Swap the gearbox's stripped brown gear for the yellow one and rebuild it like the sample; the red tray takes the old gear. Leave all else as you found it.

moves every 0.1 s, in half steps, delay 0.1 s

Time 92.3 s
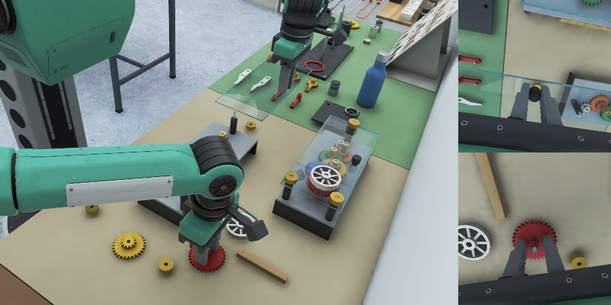C540 R501645352500600500448500415025e411578328 L540613447499600500448500415017e541563540

R497446502500500500510
R497420507e502460499
R494406516
R488404535
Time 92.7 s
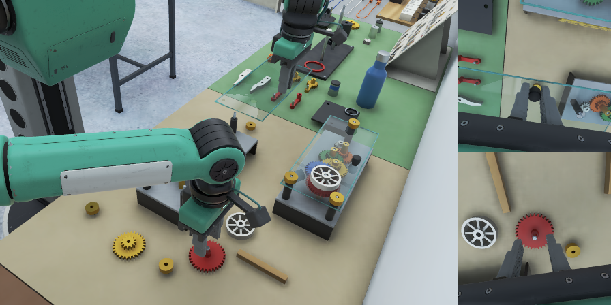C540 R501635353500600500448500415035e411573328 L540613447499600500448500415017e541563540

R480418558
R474446580
R469470598
R467488605
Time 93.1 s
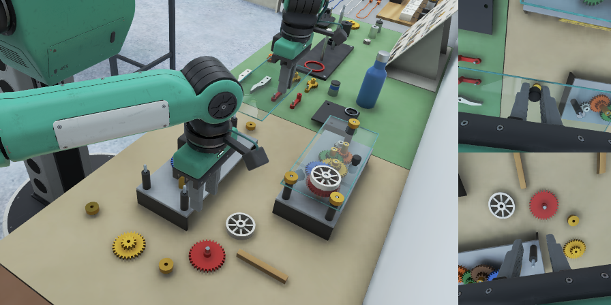C540 R497618365501600500448500415035e411565328 L540613447499600500448500415017e541563540

R467498605
R467504599e533494516
R471510590
R478520559
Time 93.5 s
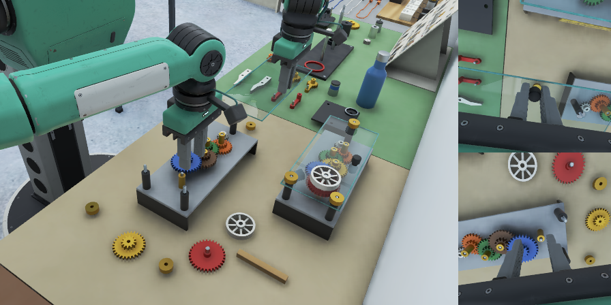C540 R490617390501600499448500415035e418564331 L540613447499600500448500415017e541564540

R489526530
R495518511
hold
hold
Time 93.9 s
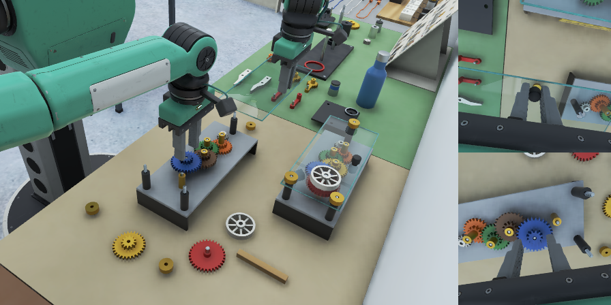C540 R488622396500600500448500415035e420566332 L541613447499600500448500415017e541564540

R497498500
hold
hold
hold
R497498500
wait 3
R498510501500510500500
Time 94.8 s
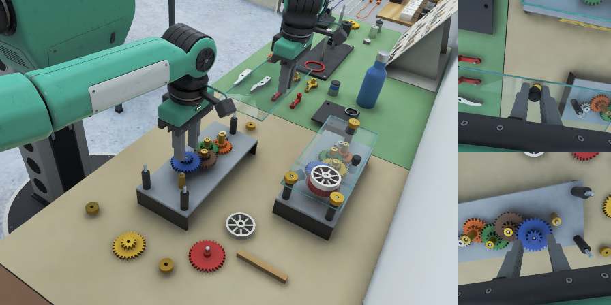C540 R488622396500600500448500415035e420566332 L540613447499600500448500415017e540564540

R498522501500516500500
R498524501500512500500
R498518501
R498510501
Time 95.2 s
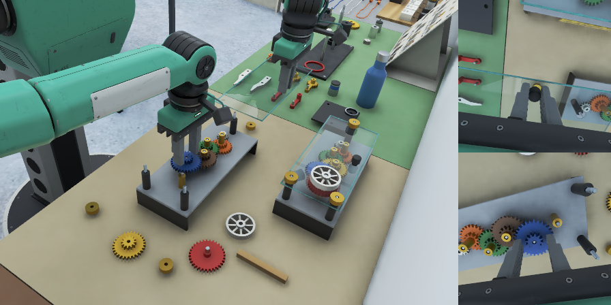C540 R488626396500600500441500419035e420568332 L541613447499600500448500415017e541564540

hold
hold
R497498500500500500464
hold
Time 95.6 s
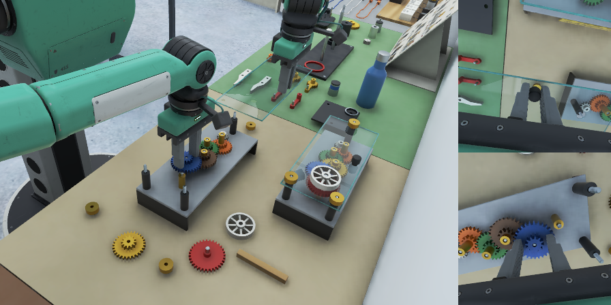C540 R488627396500600500441500419035e420569332 L540613447499600500448500415017e541564540

hold
hold
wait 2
R498488501
R498478501
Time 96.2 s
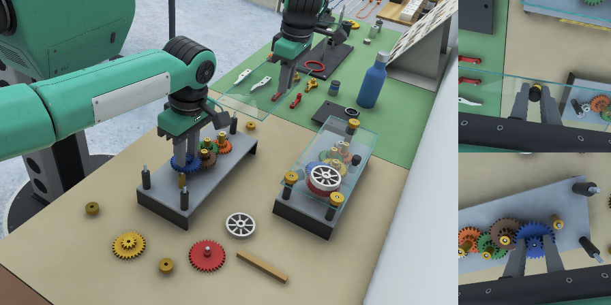C540 R488627396500600500441500419025e420568332 L540613447499600500448500415017e541564540

R498468501
R492464503
R468468518499498498500
R441478535500496500500
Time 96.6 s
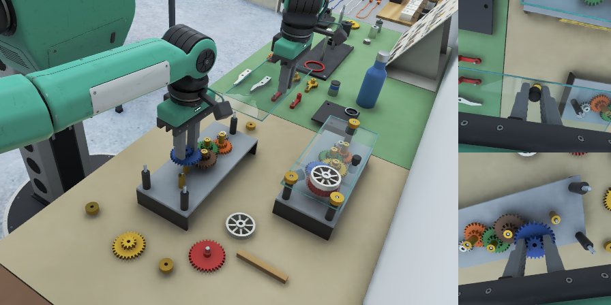C540 R488621396500600500441500419025e420566332 L540613447499600500448500415017e541564540

R425494546500496500500
R420512550500496500500e492502496
R428536544501494502500e495514496
R439560536501494502500e498528497
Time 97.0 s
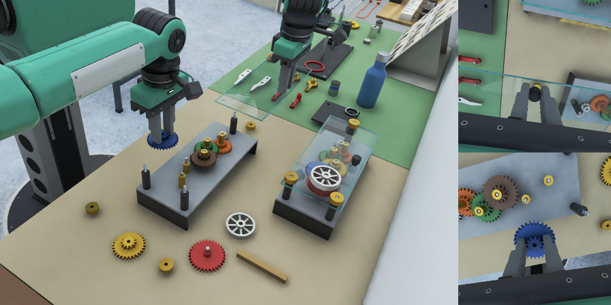C540 R473620405501600499444500417025e417565331 L540613447499600500448500415017e541563540

R459578525501496502500
R476578515500496500500
R486568508
R492552503500498500500
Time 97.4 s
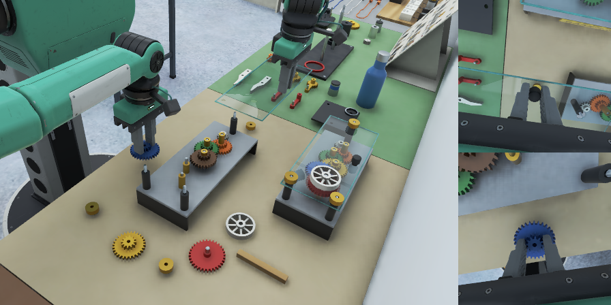C540 R464635410500600500447500415025e417573331 L541613447499600500448500415017e541564540

R497534502
R498522501
hold
hold
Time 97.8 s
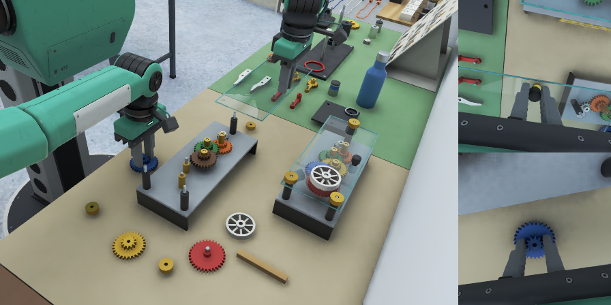C540 R463645411500600500447500415025e417578331 L540613447499600500448500415017e541563540

hold
R498500501500500500511
hold
hold
hold
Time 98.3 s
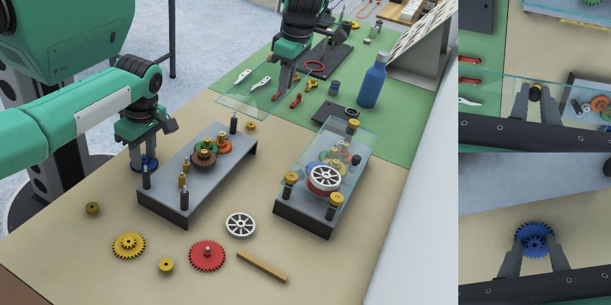C540 R463645411500600500447500415036e418579331 L540613447499600500448500415017e541564540

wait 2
R497484500
R500466500499500498489
R506438498
R512414496
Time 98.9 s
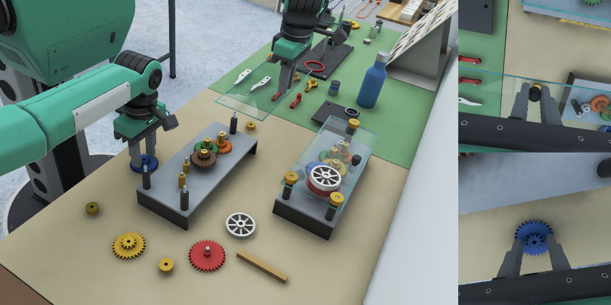C540 R464640411501600499447500415025e418574331 L540613447499600500448500415017e541564540

R533406491
R557416484e517452510
R583444478e528466515
R596472476e537486521
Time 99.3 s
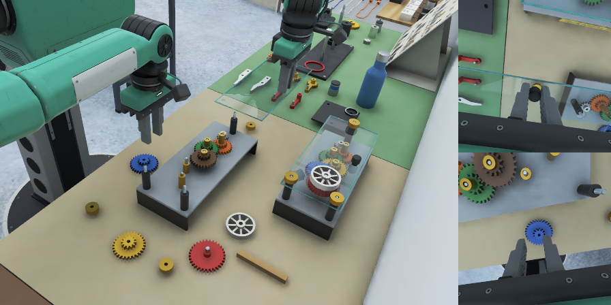C540 R471623409501600499447500415025e419566331 L540613447500600500448500415017e541563540

R598492472e537498521
R592500474
R565508481
R535516490
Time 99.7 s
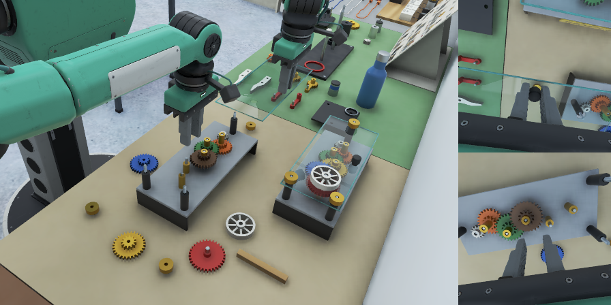C540 R492619403500600500447500415025e427564336 L541613447499600500448500415017e541564540

R514512495
hold
hold
hold
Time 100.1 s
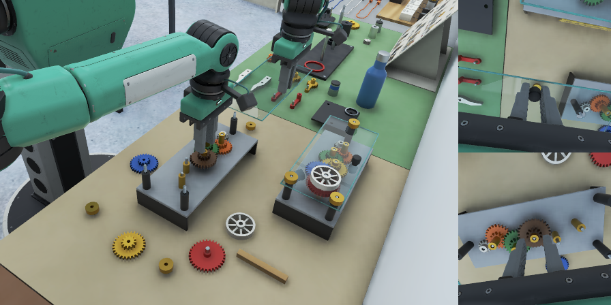C540 R497622401500600500447500415025e429565337 L540613447499600500448500415017e541563540

R498510501
R497522502
R497524502
R498518501
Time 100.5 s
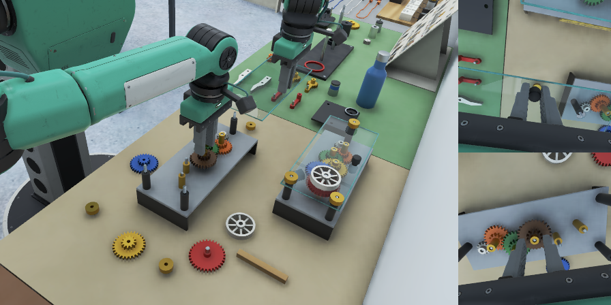C540 R497624402500600499447500415025e429567337 L540613447499600500448500415017e540564540

R497510500
R497502500
hold
R498498501500500500475
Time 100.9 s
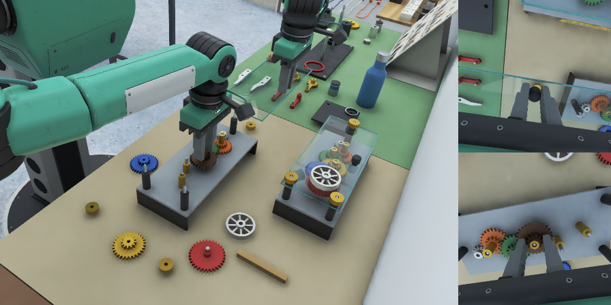C540 R497627402500600499447500415025e429568337 L541613447499600500448500415017e541564540

hold
hold
hold
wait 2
R497480500
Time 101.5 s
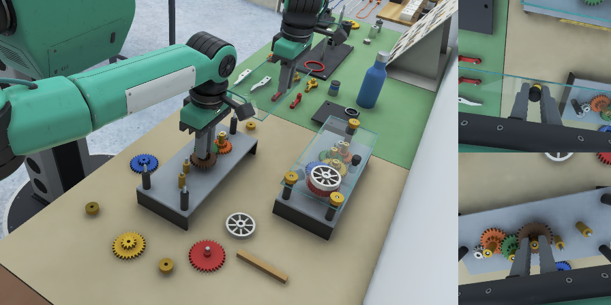C540 R497627402500600499447500415013e429568337 L540613447499600500448500415017e541564540

R493464505
R471464528
R445476554
R429488570500498500500
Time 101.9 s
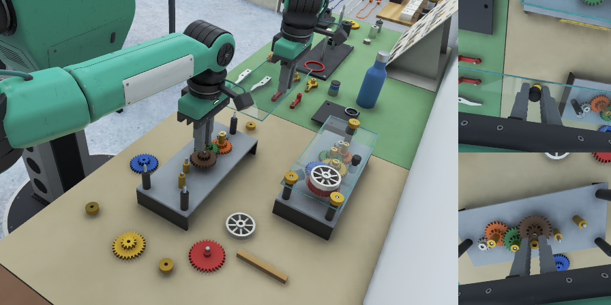C540 R493621406501600499447500415013e430565337 L541613447499600500448500415017e541564540

R425502573e513494508
R430528567
R438554558
R454578542
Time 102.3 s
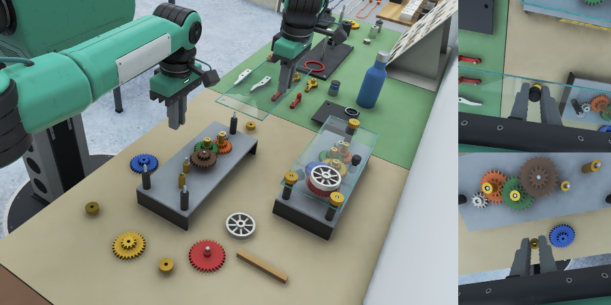C540 R478625421501600499448500415013e434567340 L540613447499600500448500415017e541563540

R470588526
R483578514
R492558506
R497538502
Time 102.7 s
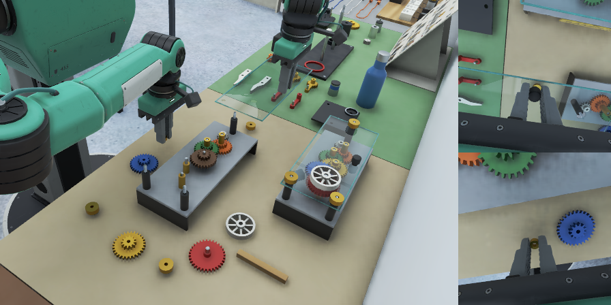C540 R473642426500600500448500415013e436578342 L541613447499600500448500415017e541563540

R498522501
R499510498
hold
hold
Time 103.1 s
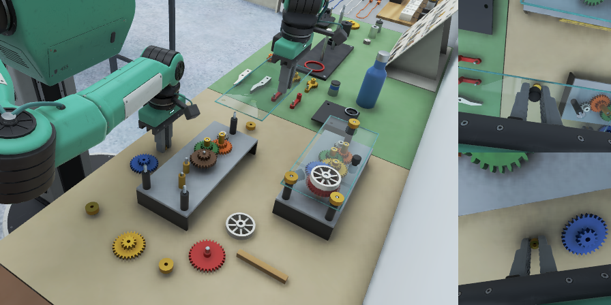C540 R473647426500600500448500415013e436580342 L540613447499600500448500415017e541563540

hold
R498500501500500500512
hold
hold
hold
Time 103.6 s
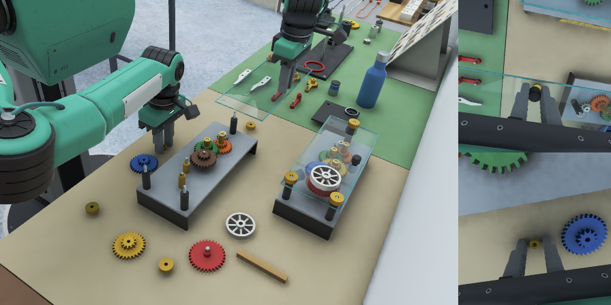C540 R473647426500600500448500415024e436580342 L540613447499600500448500415017e541563540

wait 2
R497484500
R499466498500500500511
R503444498
R505424494
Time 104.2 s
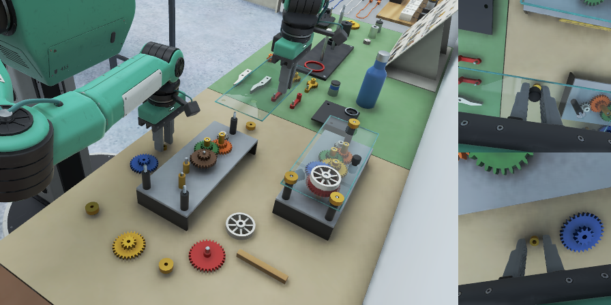C540 R473643426500600500448500415029e435578342 L541613447499600500448500415017e541563540

R513416484
R523420474e486450490
R538436461e482460488
R552454448e482478488
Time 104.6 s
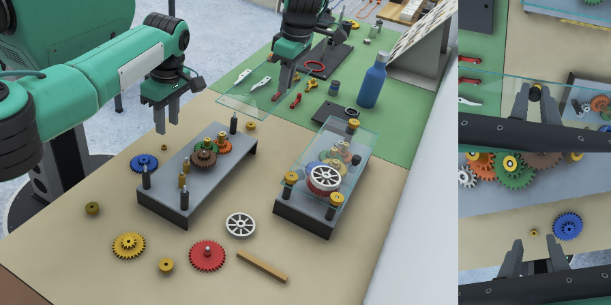C540 R476627423500600500448500415035e434567340 L540613447499600500448500415017e541563540

R560476440e481490487
R561492437
R558498439
R552500448
